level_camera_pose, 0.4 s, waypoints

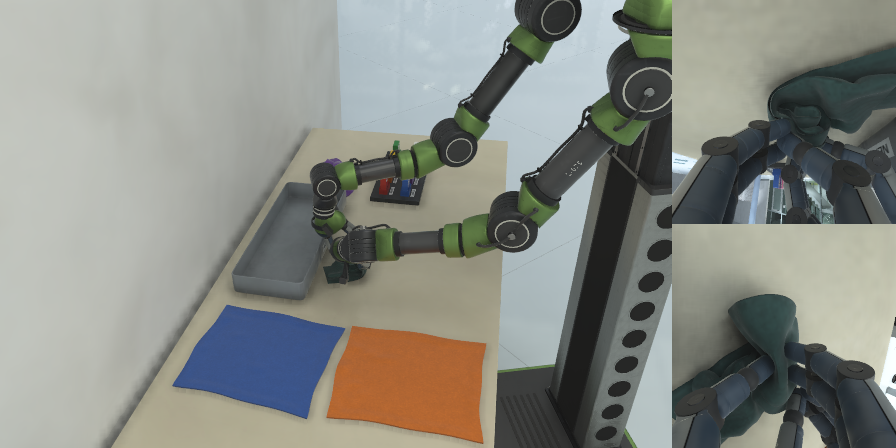R 11 1031 1413, 58 81 -4, 81 -58 -6, 8, tips 0 -16 145, 12 8 147, -12 9 148. L 23 1031 1366, 25 75 62, -92 0 38, 0, tips 0 3 145, 12 -3 147, -12 -3 146. Base. Camera 1080, -2 55 83, 100 4 0
R503758603558581496581442494008t500500500i500500500m500500500 L506758592525575562408500538000t500500500i500500500m500500500 B500500500

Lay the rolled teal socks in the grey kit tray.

R502758603558581496581442494022t500497501i500511499m500510499 Lt500493497i500507497m500506497
